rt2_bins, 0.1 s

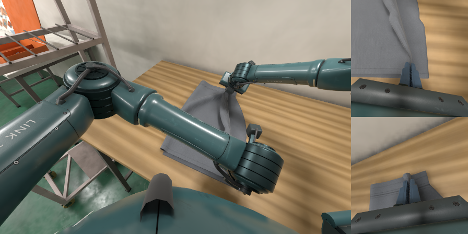R 677 -321 861, 64 -19 -74, -51 -83 -23, 5. L 276 -189 870, 37 -23 -90, -67 -73 -9, 2. Base. Head -5 46. Camera 110 -7 1274, 69 -6 -72, -9 -100 0

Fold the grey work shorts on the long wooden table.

0 127 127 127 128 128 128 239 126 126 124 129 128 127 255 128 128 128 128 128
